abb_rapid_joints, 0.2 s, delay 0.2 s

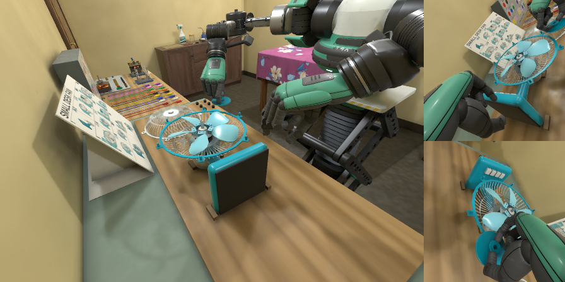R joints 93 69 -87 118 89 -54 0, 466 -167 979, 0 -1 -100, 66 75 -1, 9, tips 18 30 106, 18 63 108, 6 45 63, -10 41 57, -22 41 51. L joints 92 68 -83 112 96 -43 -7, 520 149 1033, 16 -20 -97, -63 73 -25, 17, tips 15 -24 124, 15 -70 125, 6 -44 74, -10 -40 66, -22 -39 60. Torso joints 258. Base. Camera 773 372 1246, -36 -74 -57, -87 49 -9
T_ROB_R: MoveAbsJ [93.4,69.1,-87.0,118.5,88.7,-54.4,0.5], vmax, fine, tool0;
T_ROB_R: g_MoveTo 8.9;
T_ROB_R: Set_thumb [18.1,29.9,106.3];
T_ROB_R: Set_index [17.7,63.0,108.2];
T_ROB_R: Set_middle [6.4,44.6,63.2];
T_ROB_R: Set_ring [-10.1,41.5,56.6];
T_ROB_R: Set_little [-21.7,41.2,51.4];
T_ROB_L: MoveAbsJ [92.5,67.7,-82.6,112.0,96.4,-42.8,-7.3], vmax, fine, tool0;
T_ROB_L: g_MoveTo 17.5;
T_ROB_L: Set_thumb [15.2,-24.4,124.4];
T_ROB_L: Set_index [14.7,-70.2,125.4];
T_ROB_L: Set_middle [6.4,-43.6,74.2];
T_ROB_L: Set_ring [-9.9,-39.9,66.4];
T_ROB_L: Set_little [-21.5,-38.8,59.8];
Set_torso [257.8];
Set_base [0.0,0.0,0.0];

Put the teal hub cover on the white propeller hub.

T_ROB_R: MoveAbsJ [96.4,46.2,-87.5,97.1,84.2,-56.2,10.3], vmax, fine, tool0;
T_ROB_R: g_MoveTo 0.0;
T_ROB_R: Set_thumb [17.9,35.4,103.8];
T_ROB_R: Set_index [19.0,54.9,104.4];
T_ROB_R: Set_middle [6.4,44.8,63.1];
T_ROB_R: Set_ring [-10.1,43.5,55.6];
T_ROB_R: Set_little [-21.2,40.8,51.1];
T_ROB_L: MoveAbsJ [92.6,67.7,-82.5,112.0,96.4,-42.8,-7.3], vmax, fine, tool0;
T_ROB_L: g_MoveTo 17.3;
T_ROB_L: Set_thumb [15.1,-24.5,124.4];
T_ROB_L: Set_index [14.6,-69.7,125.4];
T_ROB_L: Set_middle [6.4,-43.7,74.5];
T_ROB_L: Set_ring [-9.9,-39.9,66.3];
T_ROB_L: Set_little [-21.3,-38.8,59.9];
Set_base [0.1,0.1,0.0];
